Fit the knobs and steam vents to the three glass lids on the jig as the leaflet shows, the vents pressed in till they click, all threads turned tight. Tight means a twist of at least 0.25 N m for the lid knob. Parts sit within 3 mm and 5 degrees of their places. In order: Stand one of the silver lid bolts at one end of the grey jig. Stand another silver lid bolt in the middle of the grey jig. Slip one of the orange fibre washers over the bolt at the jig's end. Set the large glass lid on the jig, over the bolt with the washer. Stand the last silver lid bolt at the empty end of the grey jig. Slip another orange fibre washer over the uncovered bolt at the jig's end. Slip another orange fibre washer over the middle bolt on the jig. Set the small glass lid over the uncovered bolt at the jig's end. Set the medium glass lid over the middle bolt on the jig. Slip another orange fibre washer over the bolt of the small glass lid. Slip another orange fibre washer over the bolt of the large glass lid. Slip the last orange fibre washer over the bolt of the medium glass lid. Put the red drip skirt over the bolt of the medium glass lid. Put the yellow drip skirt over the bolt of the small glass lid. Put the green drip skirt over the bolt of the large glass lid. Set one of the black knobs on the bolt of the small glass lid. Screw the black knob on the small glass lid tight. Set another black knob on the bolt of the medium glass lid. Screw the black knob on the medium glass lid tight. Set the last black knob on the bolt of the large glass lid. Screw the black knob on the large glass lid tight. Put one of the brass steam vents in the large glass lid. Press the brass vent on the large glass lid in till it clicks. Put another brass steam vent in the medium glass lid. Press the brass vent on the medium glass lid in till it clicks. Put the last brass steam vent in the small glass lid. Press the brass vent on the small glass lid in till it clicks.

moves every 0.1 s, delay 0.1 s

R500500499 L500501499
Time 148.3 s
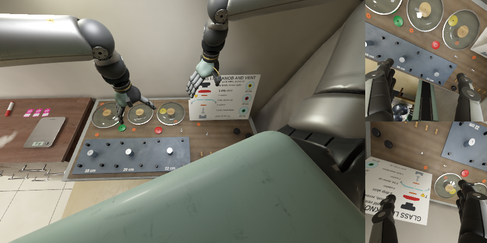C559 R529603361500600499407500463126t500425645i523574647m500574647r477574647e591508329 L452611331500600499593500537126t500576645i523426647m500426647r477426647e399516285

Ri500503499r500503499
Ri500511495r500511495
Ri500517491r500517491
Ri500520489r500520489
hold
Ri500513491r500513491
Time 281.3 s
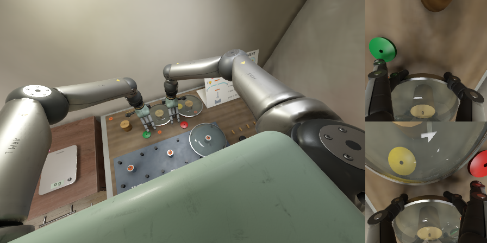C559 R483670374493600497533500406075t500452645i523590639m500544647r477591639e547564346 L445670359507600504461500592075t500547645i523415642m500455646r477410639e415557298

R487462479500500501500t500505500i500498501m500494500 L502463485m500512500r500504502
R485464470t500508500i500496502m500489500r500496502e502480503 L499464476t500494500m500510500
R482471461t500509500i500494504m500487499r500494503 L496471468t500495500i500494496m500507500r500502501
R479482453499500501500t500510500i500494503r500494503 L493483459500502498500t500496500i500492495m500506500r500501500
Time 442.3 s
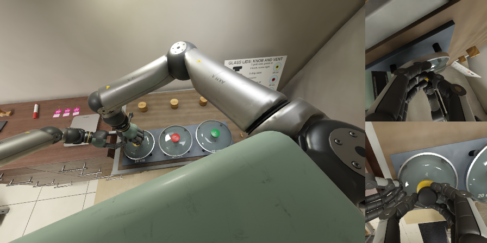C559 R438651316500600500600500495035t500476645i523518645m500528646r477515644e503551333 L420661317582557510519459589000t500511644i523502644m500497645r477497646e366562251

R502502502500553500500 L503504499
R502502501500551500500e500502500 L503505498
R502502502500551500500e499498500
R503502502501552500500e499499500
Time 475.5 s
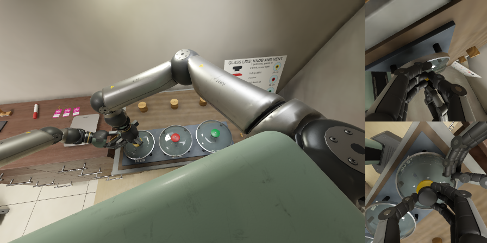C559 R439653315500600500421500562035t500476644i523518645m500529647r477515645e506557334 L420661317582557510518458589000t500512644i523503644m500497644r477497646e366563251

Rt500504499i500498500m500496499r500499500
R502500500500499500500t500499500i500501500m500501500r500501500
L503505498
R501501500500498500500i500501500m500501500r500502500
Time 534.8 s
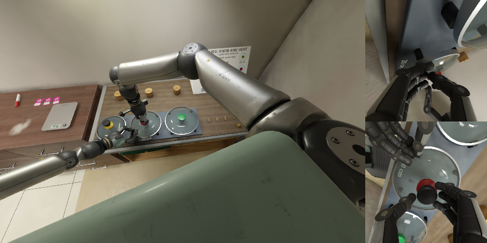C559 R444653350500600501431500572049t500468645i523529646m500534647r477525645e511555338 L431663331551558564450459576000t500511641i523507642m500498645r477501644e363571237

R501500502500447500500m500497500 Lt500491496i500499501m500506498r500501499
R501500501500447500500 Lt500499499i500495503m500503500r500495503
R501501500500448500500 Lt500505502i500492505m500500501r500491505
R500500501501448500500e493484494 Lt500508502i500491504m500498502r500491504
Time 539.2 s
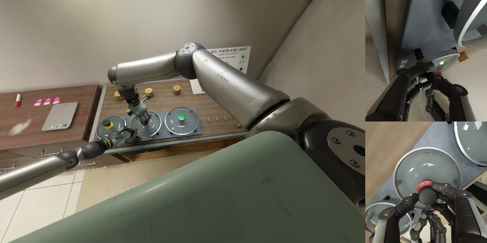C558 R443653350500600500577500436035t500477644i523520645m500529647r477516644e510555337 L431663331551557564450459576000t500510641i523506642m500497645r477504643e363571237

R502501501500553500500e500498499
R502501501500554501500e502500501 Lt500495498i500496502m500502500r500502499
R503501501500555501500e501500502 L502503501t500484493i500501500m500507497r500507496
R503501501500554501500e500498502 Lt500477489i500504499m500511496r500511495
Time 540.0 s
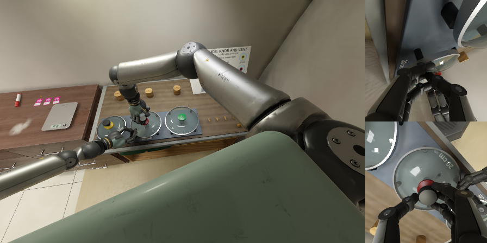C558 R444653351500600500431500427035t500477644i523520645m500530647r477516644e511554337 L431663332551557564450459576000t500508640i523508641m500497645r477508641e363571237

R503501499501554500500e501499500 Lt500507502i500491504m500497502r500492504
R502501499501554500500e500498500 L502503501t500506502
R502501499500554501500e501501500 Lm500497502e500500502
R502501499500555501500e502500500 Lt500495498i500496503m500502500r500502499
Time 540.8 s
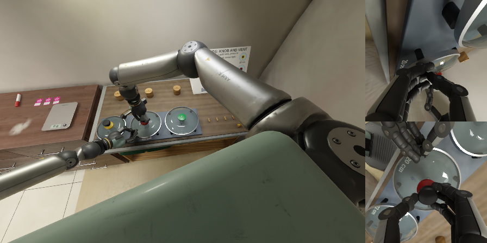C558 R444653350500600501430500572035t500476644i523520645m500529647r477516644e511554338 L431662331551558564450459576000t500509641i523507642m500498645r477505643e363571237

Lt500498499i500494503m500503499r500495503
Lt500505501i500491504m500500501r500491504
Lt500508502i500491504m500498502r500492504
L502504501i500492504
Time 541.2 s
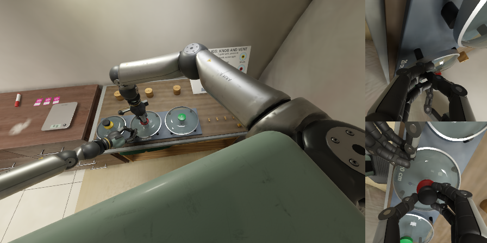C558 R444653349500600501449499586035t500476644i523520645m500529647r477515644e512555338 L431662331551557564450459576000t500510641i523506642m500497645r477504643e363571237

Rt500512496i500495498m500487497
Rt500502500i500499500m500498500r500499500 Lt500495498i500496502m500502500r500502499
R502501501500499500500t500499500i500501500m500501500r500501500 Lt500484493i500501500m500507497r500508496
L502503501t500477489i500504498m500511495r500511494
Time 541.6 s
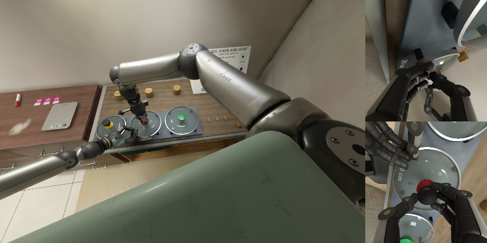C558 R444653350500600501449499586036t500476644i523520645m500529647r477515644e512555338 L431662331551557564450459576000t500515642i523506642m500497645r477499646e363571237

R501501500500498500500t500500499i500501500m500501500r500502500 Lt500482491i500503499m500509496r500508495
R501501500500495500500t500500499i500501500m500501500r500502500 L502503501t500490496i500499501m500506498r500501500
R502501500500485500500t500497500i500505500m500504500r500505500 Lt500498499i500495503m500503499r500495503
R502501501500467500500t500493500i500510500m500505499r500512501e497489499 Lt500505502i500491505m500500501r500491505
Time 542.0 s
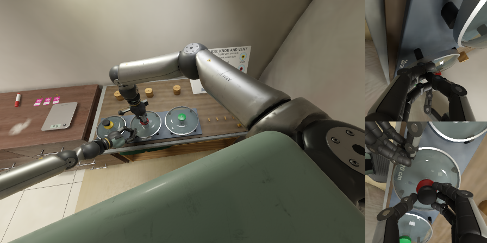C558 R444653350500600501445499584040t500473644i523521646m500531647r477517644e512555338 L431662331551557564450459576000t500508640i523509641m500497645r477509641e363571237

R501501501500452499500t500492501i500512501r500512502 Lt500508502i500491504m500498502r500491504
R500501501500446499500t500495501i500507501m500501500r500510502
R501501501500445500500m500499500e496484497 Lt500504501r500497501
R501500502500445500500m500497500r500503501 Lt500495498i500496502m500502500r500502499
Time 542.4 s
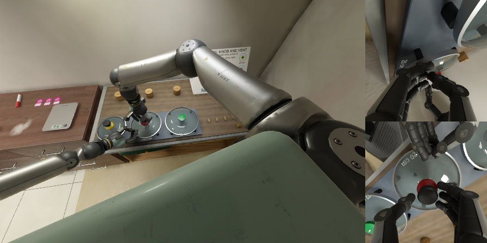C558 R444654350500600501407500536050t500467645i523532646m500535647r477528646e510552337 L431663331551557564450459576000t500514642i523506642m500497645r477500646e363571237

R501500501500445500500i500499500m500497500 Lt500484493i500501500m500507497r500508496
R499501501500445500500 Lt500477489i500504498m500511495r500511494
R499501500501446500500 Lt500482491i500502499m500509496
R500500500501446500500e497497497 Lt500490495i500498501m500506498r500502499
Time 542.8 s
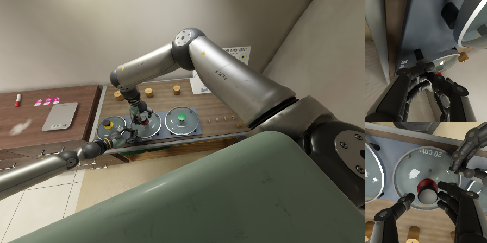C559 R444654351500600500411500455048t500467645i523532647m500532647r477531647e508545335 L431663331551558564450459576000t500509641i523508641m500498645r477505643e363571237

R500500500500445500500e499501499 Lt500498499i500494503m500503500r500495503
R500501501500445499500e498502500 Lt500505501i500491504m500500501r500491505
R500501500501445499500e497501498 Lt500508502i500492504m500498502r500491504
R500501499500445500500e498500498 Li500492504m500497502r500494503
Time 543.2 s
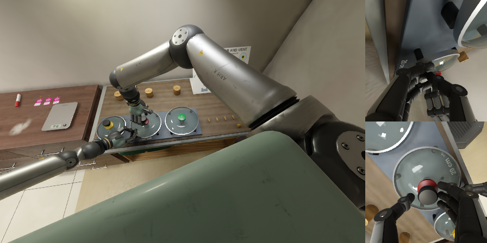C558 R443653351500600500472500404048t500467645i523532647m500532647r477531647e507544335 L431663331551557564450459576000t500510641i523506642m500497645r477504643e363571237

R500501499500445500500e498499498
R500501499500446500500e499500500 Lt500495498i500496502m500502500r500502499
R500501498501446500500e499500499 Lt500484493i500501500m500507497r500508496
R501500499501445500500e501501501 Lt500477489i500504498m500511495r500511494
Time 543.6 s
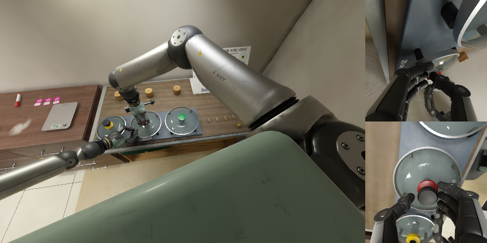C558 R443653351500600500551500414048t500467645i523532647m500532647r477531647e506544335 L431663331551557564450459576000t500515642i523506642m500497645r477499646e363571237

R501501498500445499500e499500501 L502502501t500482492i500503499m500510496
R501501498500445499500e498499499 L502503501t500491496i500499501m500506498r500501499
R501500498500446500500e500498500 Lt500499500i500495503m500503500r500495503
R502500499500446500500e501498501 Lt500505502i500491504m500500501r500491505
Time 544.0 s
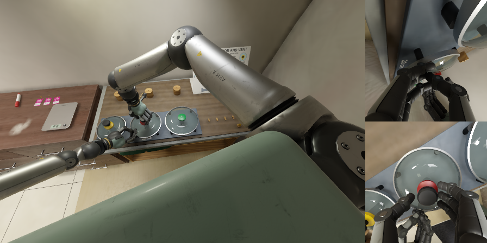C559 R443653350500600500598500480048t500467645i523532647m500532647r477531647e506544334 L431663331551557564450459576000t500507640i523509641m500496645r477509641e363571237

R503501499500446500500e501497501 Lt500508503i500491504m500498502r500491505
R503501499501445500500e501499500 Lt500506502r500494503
R503501500501445500500t500503500i500497500m500497500r500497500e501500500 Lr500497501
R502501500500445500500t500507500i500494500m500493500r500493500 Lt500495498i500496503m500502500r500503499
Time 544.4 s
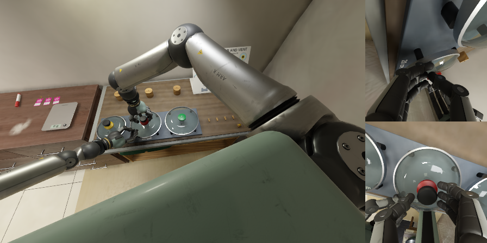C558 R443653349500600501582500557048t500467645i523532647m500532647r477531647e506542335 L431662331551557564450459576000t500514643i523506642m500497645r477499646e363571237

R502500500500454500500t500510500i500491500m500490500r500490500 L502503501t500484493i500501500m500507497r500508496
R502501499500474500500t500505500i500495500m500494500r500495500 Lt500478488i500504498m500511495r500511494
Rt500505500i500495500m500500499r500495500 Lt500482491
Rt500503499i500499500m500496499r500499500 L502503501t500491495i500499500m500506497r500501499
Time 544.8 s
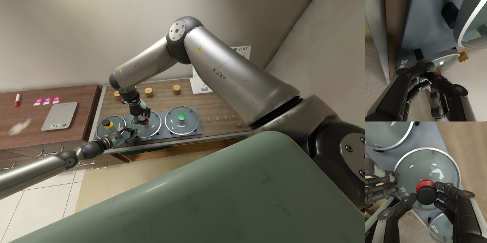C559 R444653349500600501532499595038t500472645i523525647m500528648r477523647e506539334 L431662331551558564450459576000t500509641i523507642m500497645r477505643e363571237

Rt500512497i500495499m500491498r500494499 Lt500498499i500495503m500503499r500495503
R501501500500500500500t500519493i500491497m500485496r500491497 Lt500505502i500491505m500500501r500491505
Rt500523491i500489497m500482496r500489496 L502504500t500508502i500491504m500498502r500491504
R501500500500501500500m500481495 Li500492504
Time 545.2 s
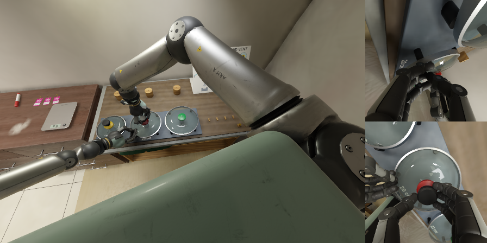C559 R444653349500600501531500595037t500475645i523521646m500529647r477519646e505539334 L431662331551557564450459576000t500510641i523506642m500496645r477504643e363571237

R501500500500502500500t500522491i500491497m500479494r500494498 Lt500504501r500497501
R501500500500506500500r500496499 Lt500495498i500496502m500502500r500502499
R501500500500510500500 Lt500484493i500501500m500507497r500508496
R500500500500523501500t500521493m500480495r500498500 L502503501t500478489i500504498m500511495r500511494
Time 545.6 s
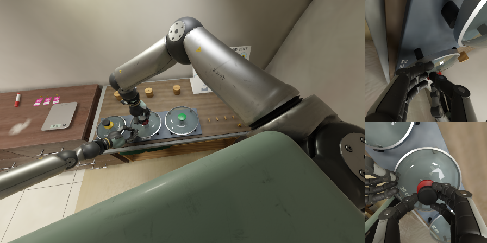C558 R444653349500600501535499594036t500476644i523520646m500529647r477514644e505539334 L431662331551557564450459576000t500515642i523506642m500497645r477499645e363571237

R500500501500538501500t500515495i500495499m500483496r500500501 L502503501t500482491i500502499m500509496r500509496
R500500501500546501500 Lt500490496i500498501m500506498r500502500
R500500501500547501500t500518493i500494498m500482495r500499499 Lt500498499i500494503m500503500r500495503
R500500502499548501500t500520493i500492498m500481495r500497499 Lt500505502i500491505m500500502r500491505
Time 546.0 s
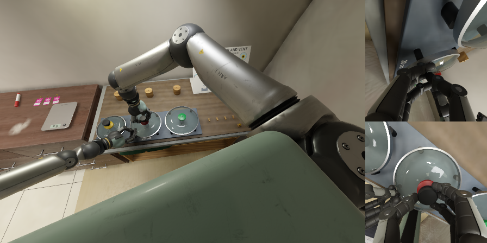C558 R443653349500600501575499566036t500476645i523520646m500529647r477515645e507544335 L431662332551557564450459576000t500508640i523508641m500497645r477509641e363571237

R500500502499547500500 L502504500t500507502i500492504m500498502r500491504
R501500502500548500500t500522491i500491497m500479494r500496498 Lt500506502i500492504m500497502
R501500502500548501500 Lr500497501
R501500503500547501500 Lt500495498i500496503m500501500r500502499
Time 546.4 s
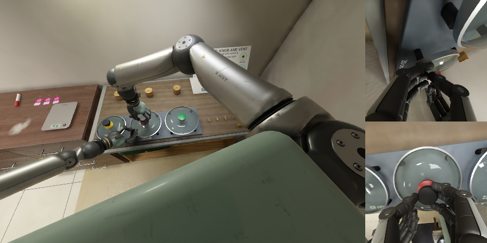C558 R443653349500600501600500500036t500476645i523520646m500529647r477514645e508550336 L431662332551557564450459576000t500514642i523506642m500497645r477500646e363571237

R502500503500547501500r500497499 Lt500485492i500500501m500506497r500508496
R502500502500548501500e501503501 L503503500t500478488i500503498m500510495r500512494
R502500503500548501500e500496500 Lt500482490i500502499m500508496r500509495
R503500502500547500500 L503503500t500491495i500497501m500504498r500501499
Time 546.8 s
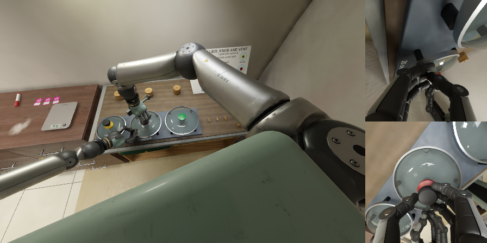C559 R443653350500600500575500434036t500476645i523519646m500529647r477514644e510554336 L431663331551558564450459576000t500510640i523508641m500498644r477505643e363571237

R503500502500547500500e500498499 L503504500t500498499i500494503m500502500r500494503
R503500502500532501500 Lt500505502i500491505m500498502r500490505
Lt500508503i500490505m500496503r500491504
R502500501500503500500 Li500490505r500494503
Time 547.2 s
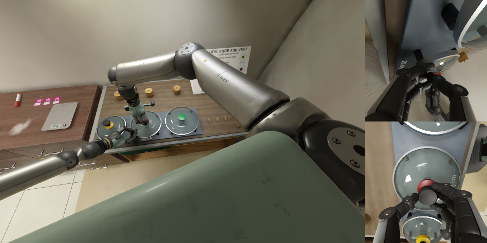C558 R443654351500600500523500403035t500476644i523520646m500529647r477514644e510554337 L431663331551557564450459576000t500510640i523507641m500497644r477504643e363571237

hold
R502500500501500500500 Lt500494498i500494503m500501500r500502499
Lt500484493i500499501m500506498r500508496
L503503501t500477489i500502499m500510496r500511494
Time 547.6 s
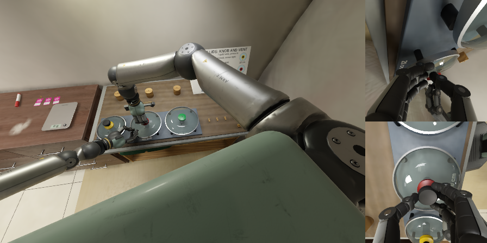C558 R443653351500600500521500402035t500476644i523520646m500529647r477514644e510554336 L431663331551558564450459576001t500515642i523507641m500497645r477498646e363571237

Lt500483491i500500501m500508497r500508496
R502500501500502500500 Lt500491496i500497502m500505499r500501500
R503500501500517501500 Lt500499499i500494503m500502500r500495503
R503500501500535501500e501500502 Lt500505502i500491505m500498502r500491505
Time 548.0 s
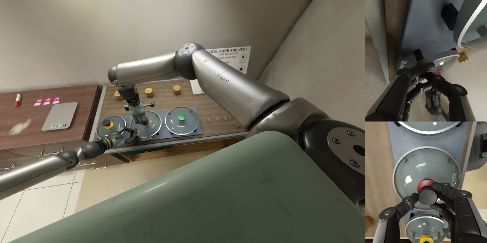C558 R443653351500600500520500402035t500476644i523520646m500529647r477514644e510554336 L431663332551558564450459576000t500508640i523508641m500497644r477508641e363571237

R504500501500545500500e500496500 Lt500507503i500490505m500497503r500491504
R504500501501547500500e501497500 Lt500506502m500496502r500494502
R503500500501547500500e500498500
R503500500500547501500 L504504500t500493497i500495502m500501499r500503498
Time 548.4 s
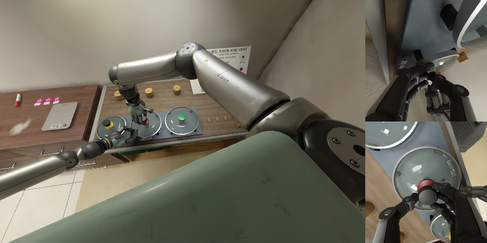C558 R444654351500600500462500408035t500476644i523520646m500529647r477514644e510555337 L431663332551558564450459576000t500514643i523506642m500497645r477499646e363571237

R503500500500547501500e503499501 Lt500483492i500499501m500506498r500508496
R503500499500545500500e501497499 Lt500477488i500502499m500510496r500511494
R503500499500529500500 Lt500483491i500500501m500508497r500508496
R502500500500512500500 L504503500t500491496i500497502m500505499r500501500
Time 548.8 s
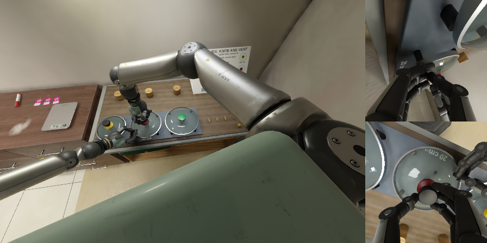C559 R444654350500600500412500453035t500477644i523520645m500530647r477514644e511554337 L430663331550558564450459576000t500509641i523508640m500498644r477504643e363571237

Lt500498499i500493504m500501500r500495503
Lt500505502i500490505m500498502r500491505
L504504500t500507502i500489506m500496503r500492504
Li500490505
